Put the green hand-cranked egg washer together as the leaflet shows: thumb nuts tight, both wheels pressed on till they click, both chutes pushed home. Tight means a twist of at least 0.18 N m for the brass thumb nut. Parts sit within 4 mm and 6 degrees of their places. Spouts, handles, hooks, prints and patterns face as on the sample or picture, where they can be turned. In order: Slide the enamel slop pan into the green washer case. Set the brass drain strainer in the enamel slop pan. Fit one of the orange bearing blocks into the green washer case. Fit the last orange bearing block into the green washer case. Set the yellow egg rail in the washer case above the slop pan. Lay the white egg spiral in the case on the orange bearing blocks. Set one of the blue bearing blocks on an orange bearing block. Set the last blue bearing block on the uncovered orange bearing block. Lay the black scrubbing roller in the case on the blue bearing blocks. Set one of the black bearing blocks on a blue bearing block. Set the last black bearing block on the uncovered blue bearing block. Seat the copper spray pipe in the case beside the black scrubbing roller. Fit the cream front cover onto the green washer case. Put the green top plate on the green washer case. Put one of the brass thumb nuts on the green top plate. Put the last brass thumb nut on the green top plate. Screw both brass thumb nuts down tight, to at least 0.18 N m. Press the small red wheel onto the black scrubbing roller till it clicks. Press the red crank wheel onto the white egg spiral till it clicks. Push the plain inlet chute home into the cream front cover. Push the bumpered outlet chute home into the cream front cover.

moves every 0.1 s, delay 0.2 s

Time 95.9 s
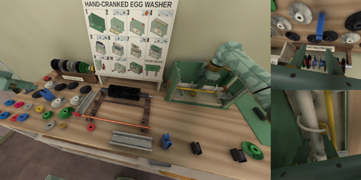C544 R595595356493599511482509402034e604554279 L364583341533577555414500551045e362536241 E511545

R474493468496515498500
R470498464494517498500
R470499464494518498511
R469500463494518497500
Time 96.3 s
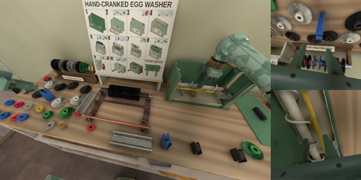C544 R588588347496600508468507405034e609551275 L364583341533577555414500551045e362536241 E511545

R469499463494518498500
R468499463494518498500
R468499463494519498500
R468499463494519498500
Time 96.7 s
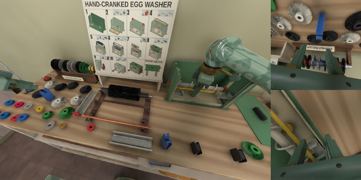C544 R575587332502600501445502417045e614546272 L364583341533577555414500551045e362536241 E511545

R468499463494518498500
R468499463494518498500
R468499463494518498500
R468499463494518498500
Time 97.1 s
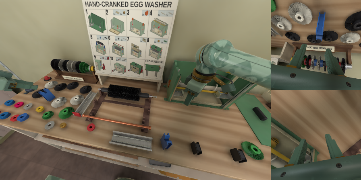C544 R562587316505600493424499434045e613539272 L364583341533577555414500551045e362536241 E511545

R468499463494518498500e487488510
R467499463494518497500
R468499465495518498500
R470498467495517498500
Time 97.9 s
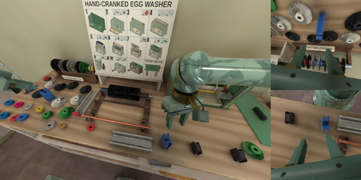C544 R537586287505597476402500479045e603527279 L364582341533577555414500551045e362535241 E511545

R493500492499504500500
hold
hold
hold
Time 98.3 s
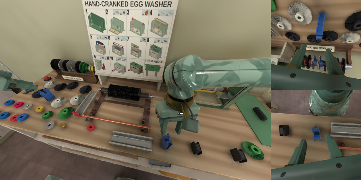C544 R531586281503596473401501490045e600525281 L364582341533577555414500551045e362535241 E511545

hold
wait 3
R501506500e501509501
R501513499
R501519499499501500500
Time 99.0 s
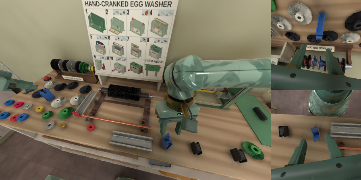C544 R531586281503596473401500490045e600525281 L364582341533577555414500551045e362536241 E511545

R501522499
R500520499
R500516499
R500512499
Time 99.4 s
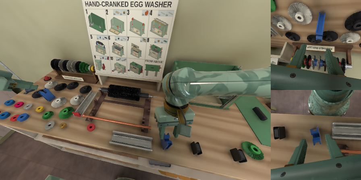C544 R532595281503596472400500491045e601532282 L364583341533577555414500551045e362536241 E511545

R500509500
hold
hold
R500500499
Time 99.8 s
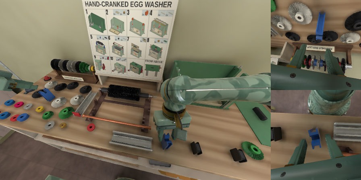C544 R531600281503596472400500491045e600536282 L364583341533577555414500551045e362536241 E511545

hold
R500500499500500500460
R500499500500500500460
R500499500500500500464
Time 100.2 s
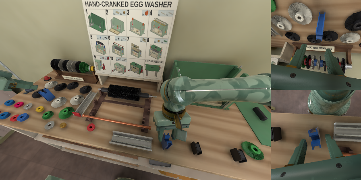C544 R531600281503596472400500491045e600536282 L364583341533577555414500551045e362536241 E511545

hold
R501498499
R501492499
R501485500501499500500
R505480503501495500500
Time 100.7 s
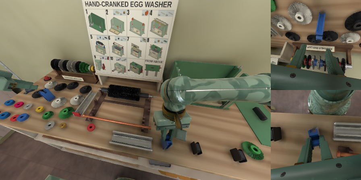C544 R531600281503596472400500491018e600536282 L364583341533577555414500551045e362536241 E511545

R511478506501491501500
R517481510501487502500
R522486513502484502500e512500491
R524488515502482502500
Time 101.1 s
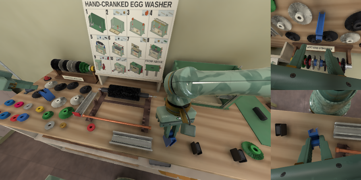C544 R534592282504596474401500484018e602531281 L364583341533577555414500551045e362536241 E511545

R524489515502481502500
R524488514503481502500
R524488514503481502500
R525488515503481502500
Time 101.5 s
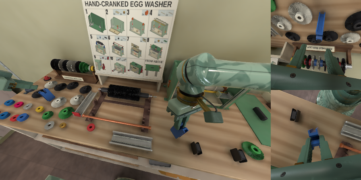C544 R543586288506597477409497459018e608530276 L364582341533577555414500551045e362536240 E511545

R524488515502481502500
R524488515502481502500
R524488515503481502500
R524489515503481502500
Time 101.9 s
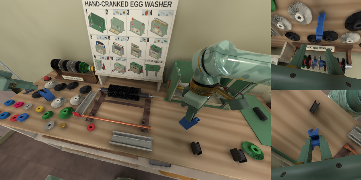C544 R554581295508598483424495435018e614530271 L364582341533577555414500551045e362535241 E511545

R524488515503481502500
R524488515503481502500
R524488515503481502500
R524488514502481501500
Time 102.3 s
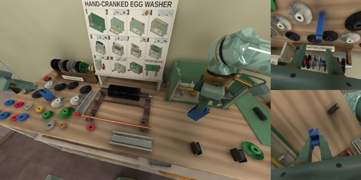C544 R564576302508599489445496416018e618532266 L364582341533577555414500551045e362535241 E511545

R524488514502481501500e506495491
R524487515502481501500e506493491
R524487515503481500500e505495492
R524488515503480500500e504498494
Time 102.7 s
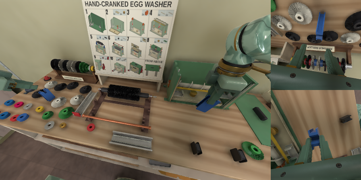C544 R574572308508600495471497404018e621532262 L364582341533577555414500551045e362535241 E511545

R524488515502480500500e503498495
R525488515502481499500e503497495
R524487515503481499500e501498498
R524488514503481498500e502500497
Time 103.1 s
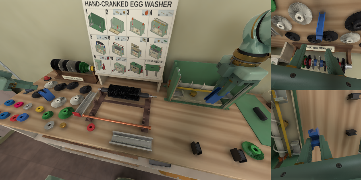C544 R585566315508600500500500400018e623531260 L364582341533577555414500551045e362535241 E511545

R524488514502481498500e501498498
R524488515502480498500e500499500
R524487516502480497500
R524487515503481497500e499499501
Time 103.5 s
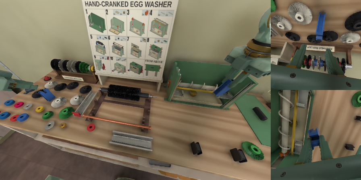C544 R595561321509599505527503404018e624530259 L364582341533577555414500551045e362535241 E511545

R524487514503481497500
R524487514503481497500
R524488515502481497500
R524488515503481496500
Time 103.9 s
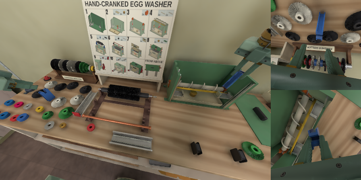C544 R605556328510599511554504416018e623530259 L364582341533577555414500551045e362536241 E511545

R523488515503481496500e496499505
R523488515503481497500
R524486515503481497500
R524487515503481497500
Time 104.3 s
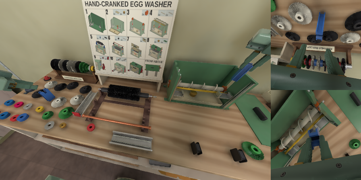C544 R615551335510598517575503434018e621531262 L364582341533577555414500551045e362536241 E511545

R523487515503481496500
R522488514503482496500
R520490513502483497500
R517496511502486497500
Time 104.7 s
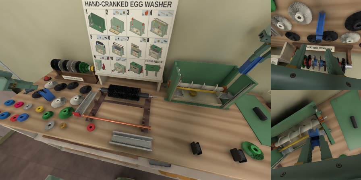C544 R626546341508597523591502458018e617530267 L364583341533577555414500551045e362536241 E511545

R513502509502489498500
R509507506501493498500
R504508503501497499500
R501506500
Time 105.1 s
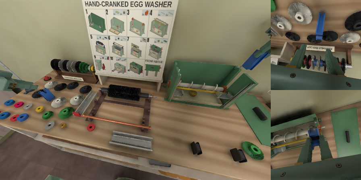C544 R633544346506596526598500478018e613528272 L364583341533577555414500551045e362536241 E511545

hold
hold
hold
R500503501500499500500 L500502500501497500500
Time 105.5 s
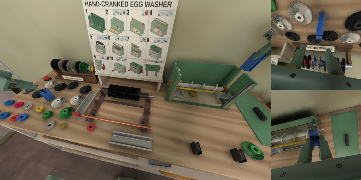C544 R634547347506596527598499481018e613530272 L364582341533577555414500551045e362536241 E511545

R500507501 L500504500501494500500
R500509500 L499507499500492500500
R500509499 L499510500500490500500
R500512499500500501500 L499514500500490500500
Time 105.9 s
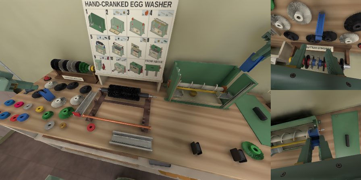C544 R634549347506596527598499482018e613531272 L364583341530576557412500547045e362535239 E511545

R500515500 L499517500500491500500
R500521500 L499519499500494500500
R500525500 L500518499
R500529499 L500514499
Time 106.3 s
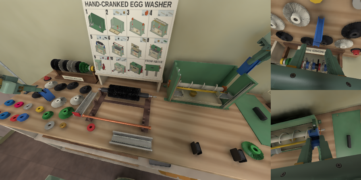C544 R634554347505596527598500482018e615535271 L363589342522577560406500534045e362534238 E511545

R500531499 L500510500
R500530499 L500505500
R499528500
R500522500
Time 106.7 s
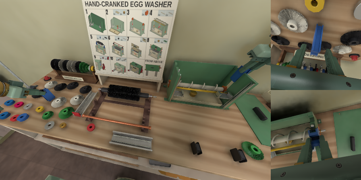C544 R634566347505596527598500482018e618543268 L363596342521577561405500532045e362535239 E511545

R500517499
R500512499
R500508500
R500503500 L500500499
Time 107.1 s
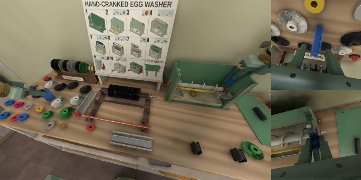C544 R634576347505596527598500482018e619549266 L363596342521577561405500532045e362535239 E511545

hold
hold
hold
R500499499500500500513 L500499500500500500460
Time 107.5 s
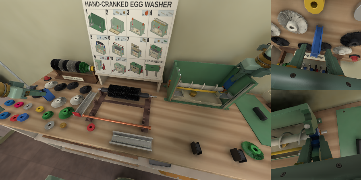C544 R634579347505596527598500482018e619550265 L363596341521577561405500533045e362535239 E511545

L500499500500500500460
L500500500500500500473
R500500500
R500496500 L500496499
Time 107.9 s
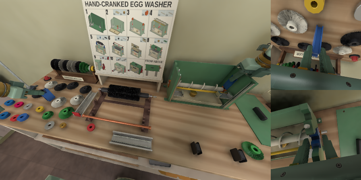C544 R634578347505596527598500482031e619550265 L363596342521577561405500532018e362535239 E511545

R499489500 L500489499
R500480499 L505482500
R500472499 L512477500
R499467496499500500500 L524476500
R498464491498500500500 L538478500
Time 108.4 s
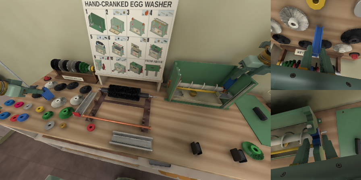C544 R634574347505596527598500482031e618548266 L364592342521577561405500533018e362534238 E511545

R497470478497501501514 L547480501500499499500e500497499
R494482462494501501500 L551481501
R491496450492501502500 L552480501501499500500
R487506447490501503500 L553480501500499500500
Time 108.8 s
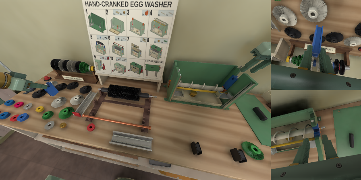C544 R633561343505597525598500481031e619541266 L379583342520577561405500531018e362532237 E511545

R483515446489501503500 L552480502
R480520448489501503500 L552481502500499499500
R479525450489501503500e516495462 L552481501
R478528452489501503500 L552480501500499500500
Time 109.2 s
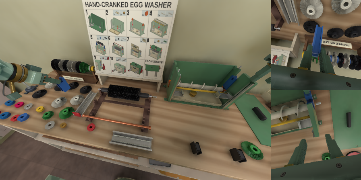C544 R628562322503599513598500480045e629541251 L401575343519577561405499530018e362532243 E511545

R477529454489501503500 L552480502500499500500
R476530455489501504500 L552480502500499499500
R476531455489501504500 L551480502500499499500
R477530455490501503500 L552480501500499500500e527513558
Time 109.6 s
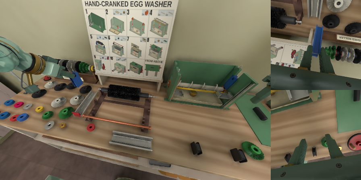C544 R619572302500600499598499479045e635540235 L423566344517577562404499528018e364537258 E511545

R477529457490501502500 L552480501e532506557
R478527460490501502500 L551481501500499500500e536498553
R481524464491500503500 L551481502500498500500
R484520470493500503500 L552480502
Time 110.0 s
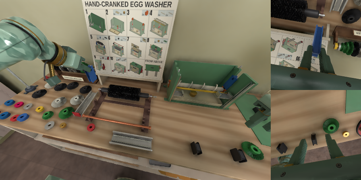C544 R610585284497599485597499477045e637542225 L445558345517576562404499527018e375543282 E511545

R488515477495501502500 L552480501
R492510484497501501500 L552480500500499499500
R495505490 L552480501
R497502496499500501500 L552481501
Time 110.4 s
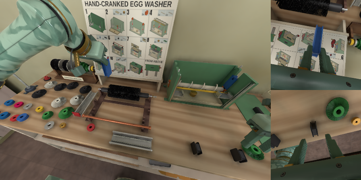C544 R603594271494597475597500477045e637543219 L467550346516577562403499525018e393537301 E511545

R499500499 L551481501501499499500
L551480501e551478513
L552480501e553482510
L552480501500500500500e554483506
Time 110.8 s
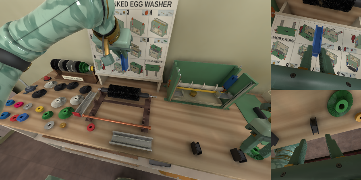C544 R601595269493596473597500476045e637543218 L489542346515576563403500524018e414527311 E511545

L551481501500499500500
L551480501
L551479501501499499500
L551480501
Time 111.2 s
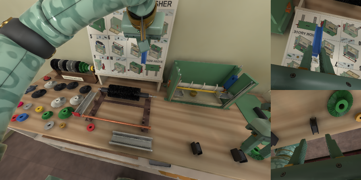C544 R601595268493596473597500476045e637543218 L511533347513577563402499522018e437518314 E511545

L552482503e556495486
L553483504500500499500
L551492509500499499500
L547504515501499498500
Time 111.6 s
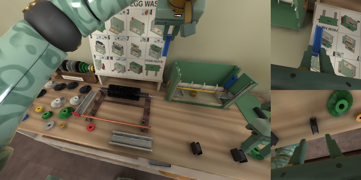C544 R601595268493596473597500476045e637543218 L534525348513577563402499521018e461512309 E511545

L536519521
L520532525501500499500
L507536523
L502534517
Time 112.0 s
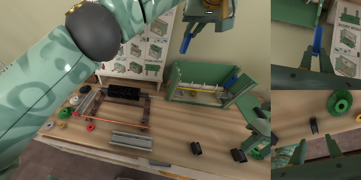C544 R601595268493596473597500476045e637543218 L553526353512577563402500519018e483513298 E511545

L500527511500499500500
L500519505
L500511501
hold
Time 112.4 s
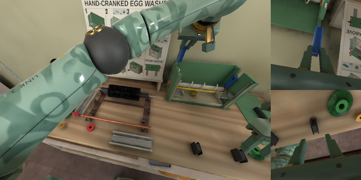C544 R601595268493596473597500476045e637543218 L555540360511577563402500518018e486521299 E511545

hold
L499499499
hold
hold
L499503500
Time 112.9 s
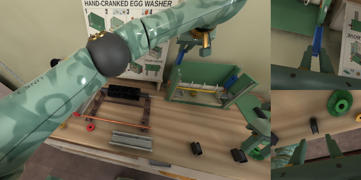C544 R601595268493596473597500476045e637543218 L555543361511577563402500518018e485523300 E511545

L499507501501500500500
L499509501
L500509500
L500511499
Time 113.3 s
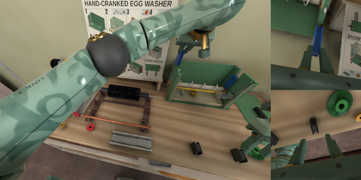C544 R601595268493596473597500476045e637543218 L555545361511576564402500518018e484524301 E511545

L500515499
L499521500
L500526500e495511505
L499529500
